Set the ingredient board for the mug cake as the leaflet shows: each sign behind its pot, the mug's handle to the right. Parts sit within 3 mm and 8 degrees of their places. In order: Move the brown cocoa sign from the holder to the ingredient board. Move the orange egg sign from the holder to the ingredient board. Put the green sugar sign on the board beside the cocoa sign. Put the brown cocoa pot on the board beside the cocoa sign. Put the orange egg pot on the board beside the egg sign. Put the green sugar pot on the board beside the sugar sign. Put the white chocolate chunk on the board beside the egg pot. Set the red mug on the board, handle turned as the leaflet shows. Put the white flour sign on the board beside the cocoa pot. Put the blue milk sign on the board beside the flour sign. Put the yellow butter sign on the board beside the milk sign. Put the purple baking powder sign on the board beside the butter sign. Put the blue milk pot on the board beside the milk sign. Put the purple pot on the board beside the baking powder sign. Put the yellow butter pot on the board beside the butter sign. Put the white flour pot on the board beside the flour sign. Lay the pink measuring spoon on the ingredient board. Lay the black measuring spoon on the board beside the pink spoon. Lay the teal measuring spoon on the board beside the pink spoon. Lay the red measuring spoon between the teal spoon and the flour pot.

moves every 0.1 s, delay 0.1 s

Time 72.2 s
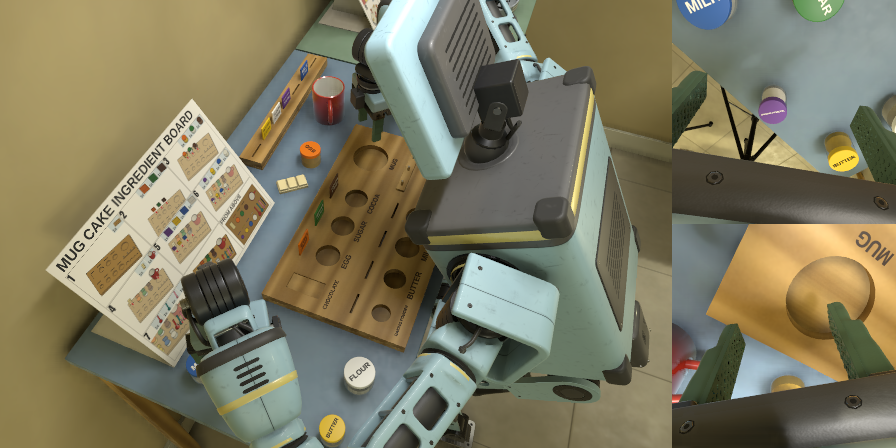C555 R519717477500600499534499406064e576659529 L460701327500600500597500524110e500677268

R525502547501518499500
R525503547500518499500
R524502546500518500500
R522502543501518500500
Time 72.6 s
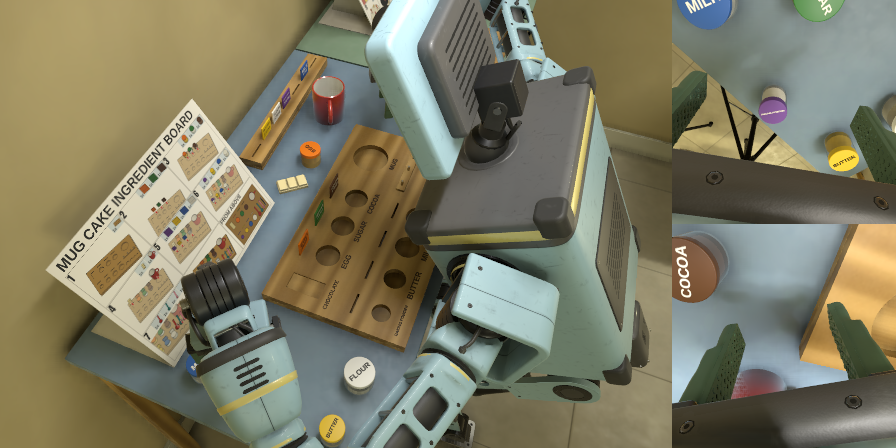C555 R528718496500600499510499401064e592667534 L460701327500600500597500524110e500677268

R519501537501518499500
R515501528500518499500
R510501518500516500500
R505501509501509500500
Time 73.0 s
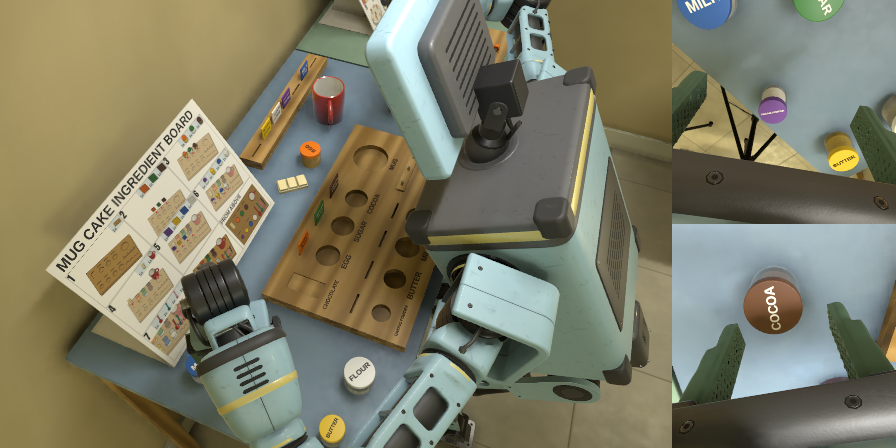C555 R536718511500600499480500402064e609675534 L460701327500600500597500524110e500677268

hold
hold
R499513499
R500526499
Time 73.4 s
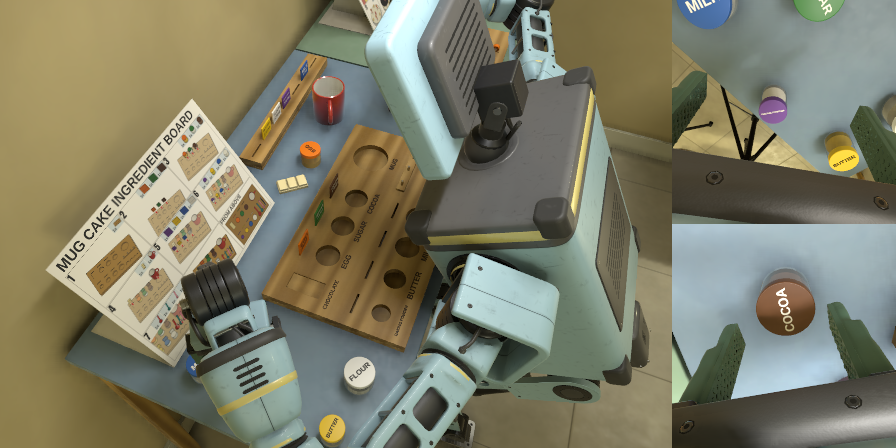C555 R536719512500600500478500402064e609675534 L460701327500600500597500524110e500677268

R501528499
R500523499
R499513499
R500504500
